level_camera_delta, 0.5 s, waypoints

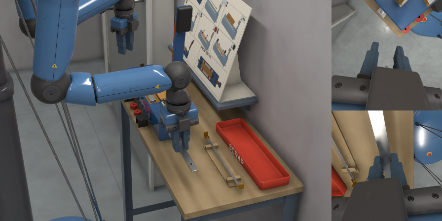R 44 903 1258, 6 100 2, -94 6 -33, 17. L -138 847 1760, 0 100 0, -58 0 -81, 30. Base. Camera 974, 0 53 85, 100 0 0

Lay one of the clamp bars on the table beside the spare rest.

R539557475497500506513 L500500499 B500500500
